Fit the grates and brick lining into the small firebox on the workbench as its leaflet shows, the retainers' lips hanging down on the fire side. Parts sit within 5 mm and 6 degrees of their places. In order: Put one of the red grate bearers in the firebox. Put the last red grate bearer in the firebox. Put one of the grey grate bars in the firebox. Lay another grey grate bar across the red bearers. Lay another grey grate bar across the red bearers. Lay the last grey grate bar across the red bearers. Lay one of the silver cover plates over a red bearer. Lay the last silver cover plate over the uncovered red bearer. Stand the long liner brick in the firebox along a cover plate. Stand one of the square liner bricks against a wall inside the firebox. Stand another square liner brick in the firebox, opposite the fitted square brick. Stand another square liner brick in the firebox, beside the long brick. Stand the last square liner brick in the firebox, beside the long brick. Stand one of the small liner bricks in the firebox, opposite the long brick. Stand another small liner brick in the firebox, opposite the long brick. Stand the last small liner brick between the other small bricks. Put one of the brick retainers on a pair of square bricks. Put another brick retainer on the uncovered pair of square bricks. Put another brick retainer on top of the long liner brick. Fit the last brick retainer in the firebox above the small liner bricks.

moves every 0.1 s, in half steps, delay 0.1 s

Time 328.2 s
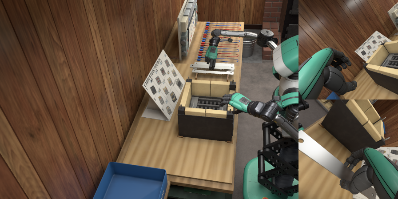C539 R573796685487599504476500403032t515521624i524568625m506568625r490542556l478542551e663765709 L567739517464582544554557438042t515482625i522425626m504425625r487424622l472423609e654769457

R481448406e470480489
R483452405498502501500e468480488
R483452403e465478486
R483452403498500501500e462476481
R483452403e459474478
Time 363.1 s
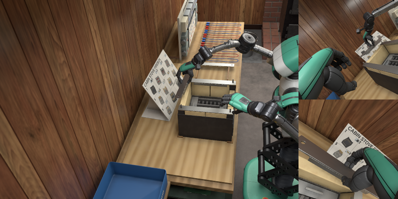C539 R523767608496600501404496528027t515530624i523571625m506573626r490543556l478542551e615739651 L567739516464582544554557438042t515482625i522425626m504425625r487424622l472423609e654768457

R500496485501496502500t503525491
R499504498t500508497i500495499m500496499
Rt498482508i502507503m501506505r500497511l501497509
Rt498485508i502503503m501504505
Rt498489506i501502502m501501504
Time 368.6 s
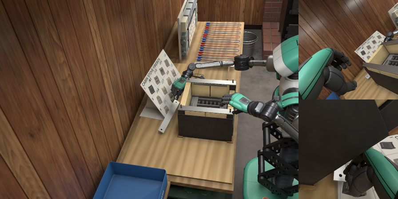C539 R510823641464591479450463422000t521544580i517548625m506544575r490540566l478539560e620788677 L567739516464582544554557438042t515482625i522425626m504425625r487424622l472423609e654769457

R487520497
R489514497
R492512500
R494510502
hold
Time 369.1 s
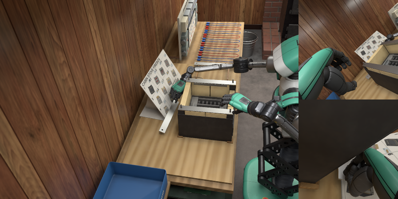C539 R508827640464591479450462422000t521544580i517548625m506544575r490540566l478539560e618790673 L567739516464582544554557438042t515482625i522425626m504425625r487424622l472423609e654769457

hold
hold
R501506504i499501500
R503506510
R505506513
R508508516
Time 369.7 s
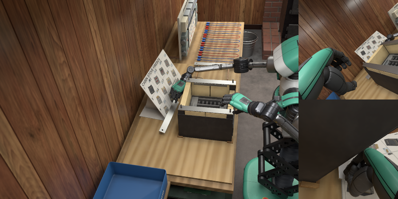C539 R508827641464591479451462422000t521544580i517550625m506544575r490540566l478539560e618790673 L567739516463582544554557438042t515482625i522425626m504425625r487424622l472423609e654769457

R511510518e510498516
R511508518e510498516
R511510520i500496499
R513512517
R513514517
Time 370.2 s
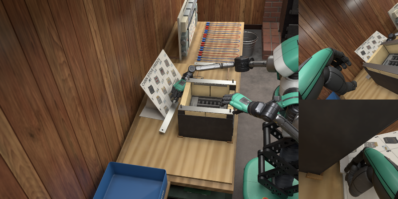C539 R511828645463591479451462422000t521544580i515559627m506544575r490540566l478539560e621791677 L567739516463582544554557438042t515482625i522425626m504425625r487424622l472423609e654768457

R512516515i502489497
R514518515i502487497
R515516509i502487496
R511512503i501491497
R509514502
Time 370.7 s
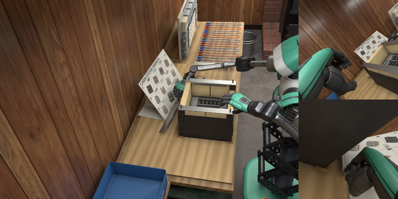C539 R513830647463591479450462422000t521544580i516554626m506544575r490540566l478539560e623792680 L567739517464582544554557438042t515482625i522425626m504425625r487424622l472423609e654768457

R508514500i502488496
Ri502487496
Ri502486495
Ri503485495
R504510499i503484494
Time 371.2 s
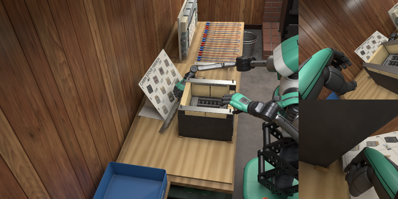C539 R513830647463590479450461422000t521544580i516554626m506544575r490540566l478539560e624792680 L567739516464582544554557438042t515482625i522425626m504425625r487424622l472423609e654768457

R504500501i503484494
R500488500502500499500i503483494
R492486494505502503500i503485494
R482486486503502505500i500498499
R476498481503502505500i500502501
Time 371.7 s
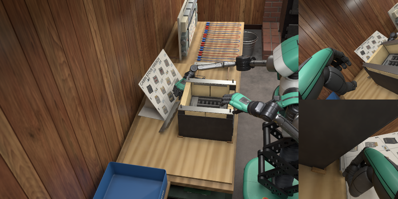C539 R512828647462590481450462422000t521543580i519540622m506544575r490540566l478539560e624792680 L567739517464582544554557438042t515482625i522425626m504425625r487424622l472423609e654769457

R476508481503502505500i499504502
R486512487503502503500i499506502
R495514497
R500514500i500502501
R500514500
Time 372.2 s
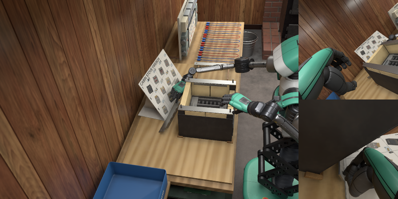C539 R508830644459590483450463422000t521544580i518545623m506544575r490540566l478539560e621792676 L567739516464582544554557438042t515482625i522425626m504425625r487424622l472423609e654768457

hold
Ri499503501
hold
Ri499503501
R501508502
R503508503i499504501
R506508507
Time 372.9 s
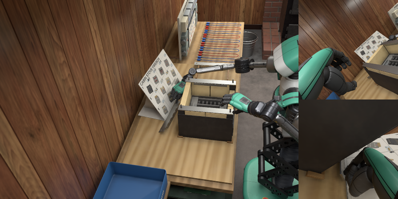C539 R508831644459589483450462422000t521544580i517547624m506544575r490540566l478539560e621793676 L567739516463582544554557438042t515482625i522425626m504425625r487424622l472423609e654768457

R509506510
R514506513i499503501
R520506520
R525504524i500498500
R528504530i500496499e525498533
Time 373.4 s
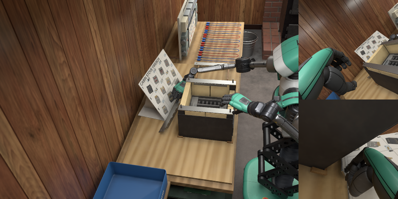C539 R510831646458589483450462422000t521544580i516557627m506544575r490540566l478539560e623794679 L567739516464582544554557438042t515482625i522425626m504425625r487424622l472423609e654768457

R528506530i501494498
R527506530i501491498
R525508531i502490497
R521498532i501495499
R521498532
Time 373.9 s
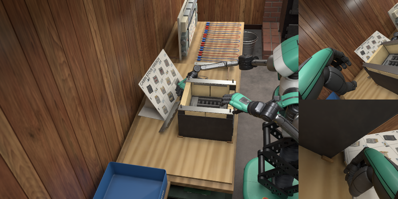C539 R518832655459589483450462422000t521544580i517549625m506544575r490540566l478539560e631794688 L567739516464582544554557438042t515482625i522425626m504425625r487424622l472423609e654768457

R521500532
R519500532
R516500531
R513500527
R511500520
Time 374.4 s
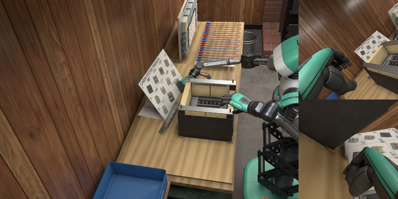C539 R522832663459590483450462422000t521544580i517547624m506544575r490540566l478539560e635795691 L567739516464582544554557438042t515482625i522425626m504425625r487424622l472423609e654768457

R508498514
R504498507
hold
hold
hold
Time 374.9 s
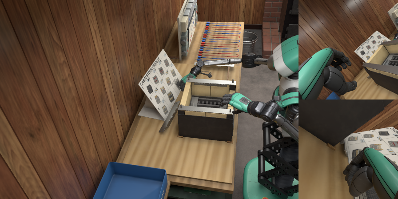C539 R524832665459590483450462422000t521544580i517547624m506544575r490540566l478539560e636795692 L567739516464582544554557438042t515482625i522425626m504425625r487424622l472423609e654768457

R496490491501498502500
R489476480
R481462466499496504500i500501500
R476456457497496505500e478484487
R470462448496496507500e472486480
R466472443496494507500i500499500
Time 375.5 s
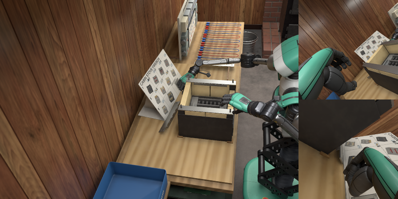C539 R520825659457588481453461421000t521544580i518548624m506544575r490540566l478539560e633792690 L567739516464582544554557438042t515482625i522425626m504425625r487424622l472423609e654768457

R466484443496494507500i500498499
R470490448498496507500i500499500
R475494461498496507500i500501500
R482496472
R492498486
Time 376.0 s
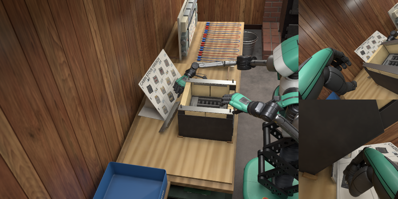C539 R512820645453585477460455420000t521544580i517548625m506544575r490540566l478539560e625792682 L567739516464582544554557438042t515482625i522425626m504425625r487424622l472423609e654768457

R498498494501500502500
Ri499502501
hold
R501500502t501510506i501507502m500495501
Rt501514508i502508502m500499506
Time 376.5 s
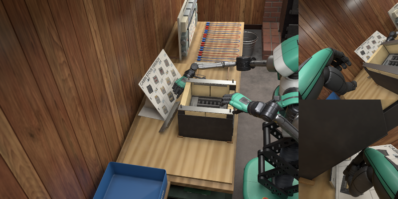C539 R511820643452584476460455420000t521544580i517547624m506544575r490540566l478539560e624792681 L567739516464582544554557438042t515482625i522425626m504425625r487424622l472423609e654768457

Rt501514508i502508502m499504510
Rt499500514i502508501m499504510
Rt498494516i502508501m499505510
Rt498490517i502508500m500506510
Rt497489515i501508500m500506509
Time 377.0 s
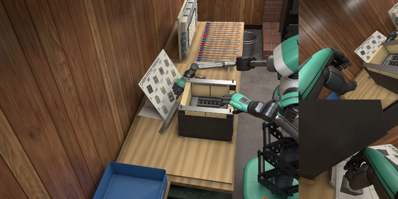C539 R511820643452584476460455420000t521553597i520561627m505545587r490540566l478539560e624792681 L567739516464582544554557438042t515482625i522425626m504425625r487424622l472423609e654768457

Rt497488514i500504499m500504507
Rt498490511i500499499m500502506
Rt498493508i500496498m500501505
Rt499494506m500501505
Rt499494505m500501505
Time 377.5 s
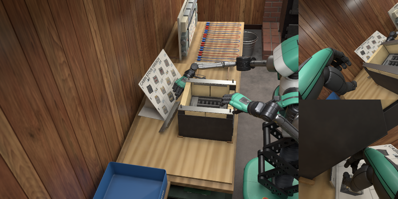C539 R511820643452584476460455420006t517538618i521567626m505551599r490540566l478539560e624792681 L567739516464582544554557438042t515482625i522425626m504425625r487424622l472423609e654768457

Rt499494504m500501505
Rt499485503m500501505
Rt499471502m499501505
Rt500471501m499501505
Rm500502505
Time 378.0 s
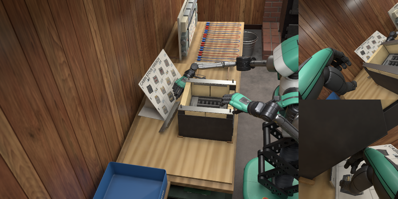C539 R511820643452584476460455420031t515513625i521564625m505553608r490540566l478539560e624792681 L567739516464582544554557438042t515482625i522425626m504425625r487424622l472423609e654768457

Rm500502505
Rm500503505
Rt500499500m500503505
Rm500503505
Rm500503504
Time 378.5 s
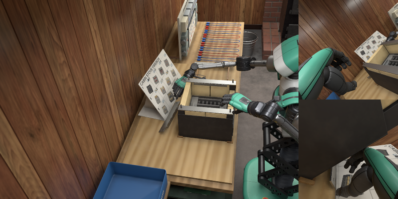C539 R511820643452584476460455420046t515499625i521564625m505557617r490540566l478539560e624792681 L567739516464582544554557438042t515482625i522425626m504425625r487424622l472423609e654768457

Rm500504504
Rm500504504
Rm500504504
Rm499503504
R497500497
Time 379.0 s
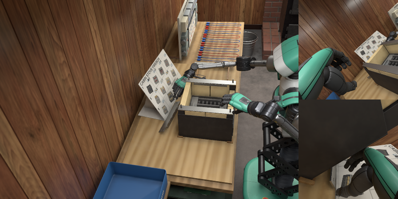C539 R511820643452584476460455420050t515499625i521564625m504563624r490540566l478539560e624792681 L567739516464582544554557438042t515482625i522425626m504425625r487424622l472423609e654768457

R488502487501500498500m500501501
R476504473503498495500
R469504463504498493500
R471508460506498490500
R479510466504498493500
